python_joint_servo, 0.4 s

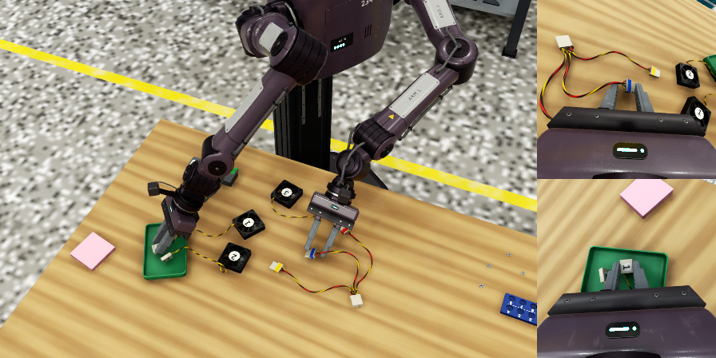R joints 120 7 130 117 4 -8 76, 289 -643 23, -2 -63 -78, -97 21 -14, 22. L joints 80 -13 -100 66 -29 -17 -67, 497 -339 28, 35 -68 -64, -76 -61 23, 30. Torso joints 682. Camera 1191 -795 1308, -56 28 -78, 50 86 -5
right.servo_j([2.103, 0.126, 2.261, 2.041, 0.077, -0.140, 1.335])
right.gripper.move(0.022)
left.servo_j([1.389, -0.230, -1.740, 1.160, -0.503, -0.300, -1.162])
left.gripper.move(0.030)
torso.move(0.682)

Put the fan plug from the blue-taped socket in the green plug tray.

right.servo_j([2.103, 0.127, 2.261, 2.040, 0.078, -0.139, 1.335])
right.gripper.move(0.037)
